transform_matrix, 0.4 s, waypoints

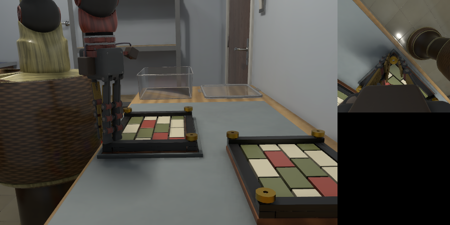R 185 -468 69, 0 -1 -100, -51 86 0, 24. Camera 140 -1132 268, 26 93 -24, 96 -28 -3
matrix: -0.859 -0.513 -0.004 0.185 -0.513 0.859 -0.006 -0.468 0.007 -0.004 -1.000 0.069; gripper: 0.024

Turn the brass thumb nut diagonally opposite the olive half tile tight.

matrix: -0.924 0.382 0.006 0.186 0.382 0.924 -0.008 -0.468 -0.009 -0.006 -1.000 0.069; gripper: 0.013
